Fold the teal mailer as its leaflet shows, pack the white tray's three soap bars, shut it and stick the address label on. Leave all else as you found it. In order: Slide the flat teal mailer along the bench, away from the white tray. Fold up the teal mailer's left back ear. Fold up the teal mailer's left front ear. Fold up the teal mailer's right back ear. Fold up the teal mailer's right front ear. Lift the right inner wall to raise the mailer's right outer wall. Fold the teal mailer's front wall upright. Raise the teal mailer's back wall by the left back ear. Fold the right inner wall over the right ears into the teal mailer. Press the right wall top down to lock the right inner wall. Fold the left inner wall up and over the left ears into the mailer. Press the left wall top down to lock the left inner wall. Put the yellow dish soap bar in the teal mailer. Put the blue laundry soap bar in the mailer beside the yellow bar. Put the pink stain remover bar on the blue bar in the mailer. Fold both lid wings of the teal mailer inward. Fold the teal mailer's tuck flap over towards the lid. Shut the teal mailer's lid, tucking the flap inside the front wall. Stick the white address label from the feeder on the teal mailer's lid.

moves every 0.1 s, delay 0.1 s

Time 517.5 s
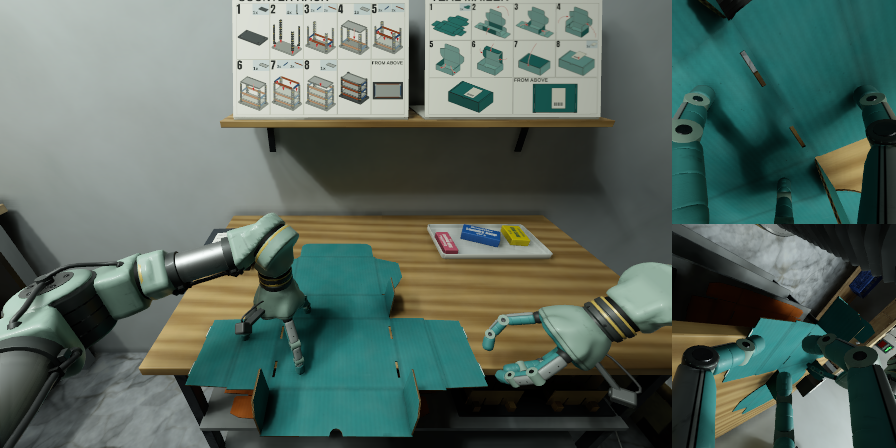C531 R572611328432573506427432495044t500469646i526515647m474515647e643569260 L474625352500600500400500500142t500582647i571459647m429459647e412572319 E500531

R488522501t500484500i515508500m485508500 Li493503502
R487527501
R485525501
R481520501
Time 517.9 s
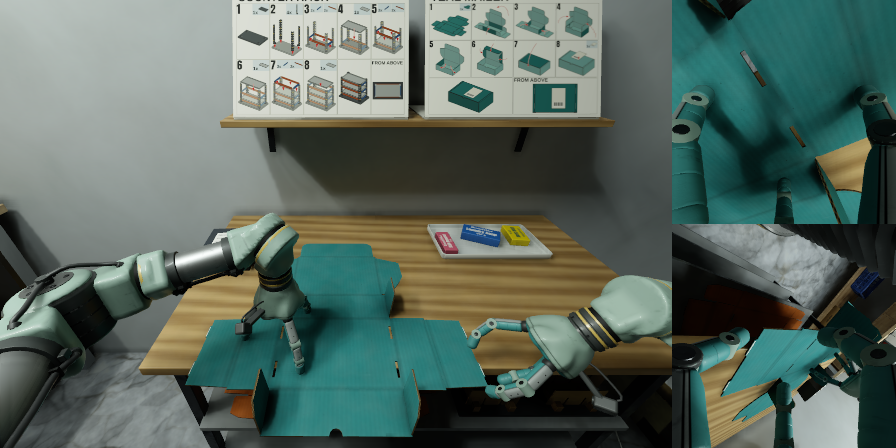C531 R569617328432573506427432495077t500453646i540523647m460523647e642572262 L475625352500600500400500500142t500582647i571459647m429459647e412572319 E500531

R476513500
R471507500501500499500 Li493502503
R473499499
R480492500 Lm504500501
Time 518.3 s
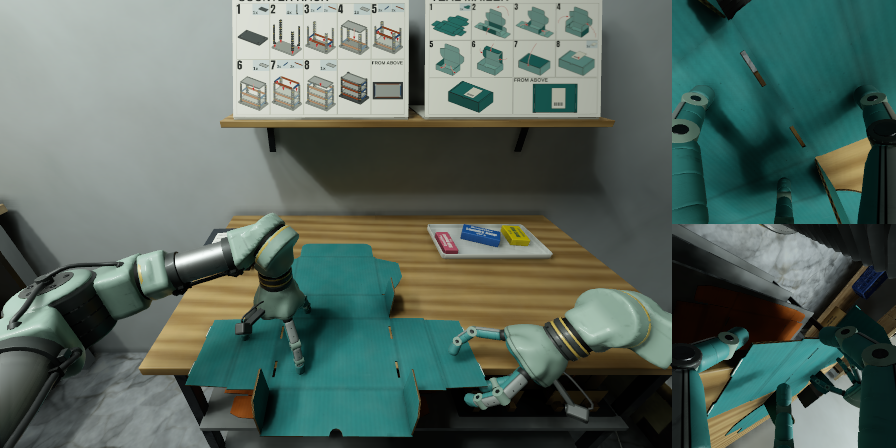C531 R561623328432573507427432495080t500452646i542524647m458524647e640576265 L474625352500600500400500500142t500582647i571459647m429459647e412572319 E500531

R488480500
R490466501
R487454502
R483449503t500501500 Li493502502
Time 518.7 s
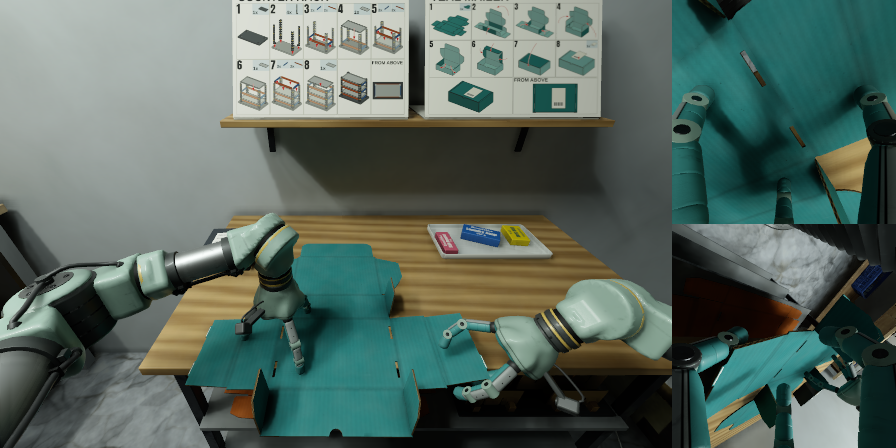C531 R556616329432573507427432495081t500451646i542524647m458524647e639576268 L474625352500600500400500500142t500582647i571459647m429459647e412571319 E500531

R477450503 Lt500497501
R472453503e489489528
R465457503
R460462503t500502500 Lm504499501
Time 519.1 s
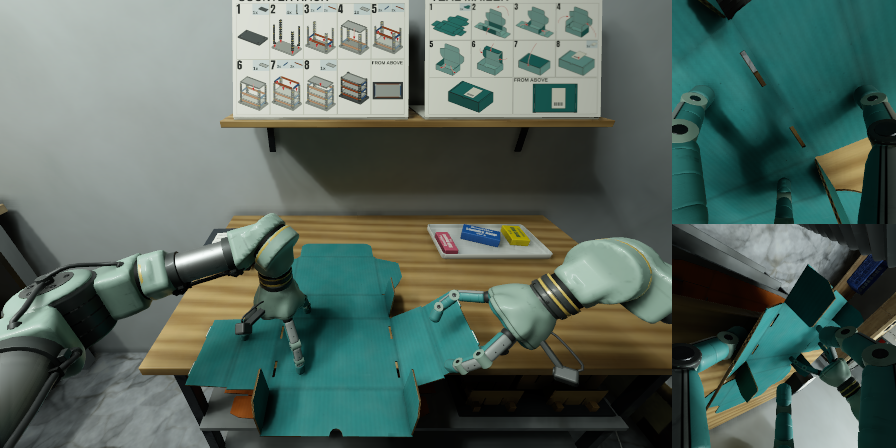C531 R550602330432573507427432495081t500451647i542524647m458524647e637572275 L474625352500600500400500500142t500582647i571459646m429459647e412572319 E500531

R455468503
R451475501
R448484500 Li493502503
R446493500t500502500 Lm503500501
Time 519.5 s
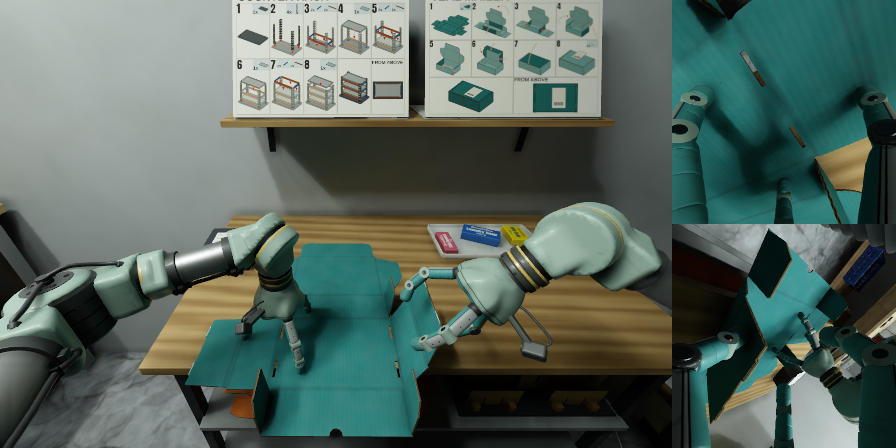C531 R534590331432573507426432495081t500451647i542524647m458524647e630570288 L475625352500600500400500500142t500582647i571459646m429459646e412571319 E500531

R455499499
R472500500t500502500
R498498499t500502500 Lt500496502
R524493499
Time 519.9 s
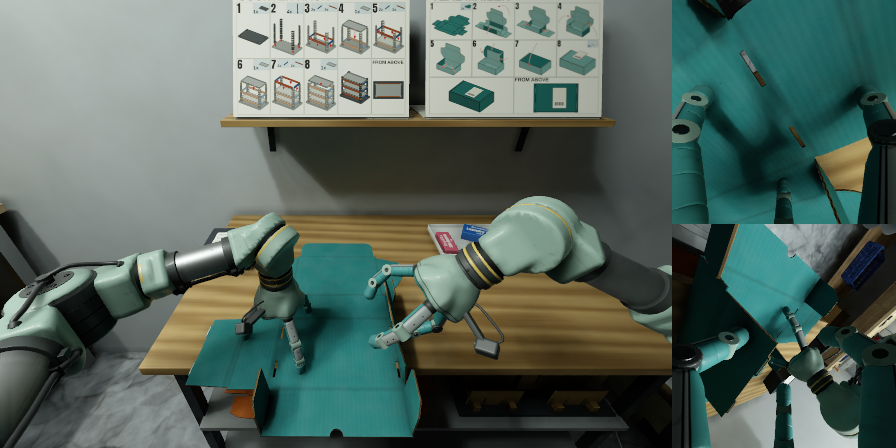C531 R521589331432573507426433495080t500452647i542524647m458524647e620571299 L475625352500600500400500500142t500582647i571459647m429459646e413571319 E500531

R542493499
R552497499
R544502499 Lt500497501
R527502500
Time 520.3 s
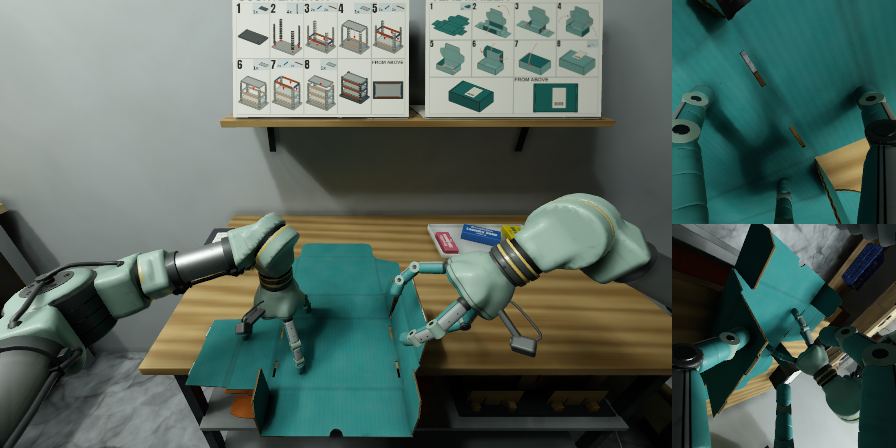C531 R534588330432573507427432495080t500453647i542524647m458524647e627569292 L475625352500600500400500500142t500582647i571459647m429459646e413571319 E500531

Rt500499500
R500500500
R498500500500500500500 Lt500497501
hold
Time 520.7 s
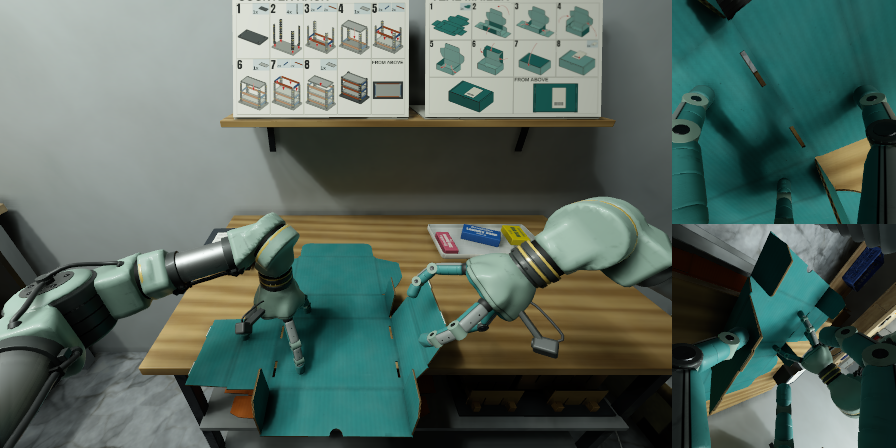C531 R539588331432573507427432495080t500452647i542524647m458524647e631569286 L475625352500600500400500500142t500582647i571459647m429459646e413571319 E500531

R499499499
R502499496502498495500t500491500i507505500m493504500 Lm503500502
R506501491506495487500t500486500i510506500m490506500
R509502486510492479500t500490500
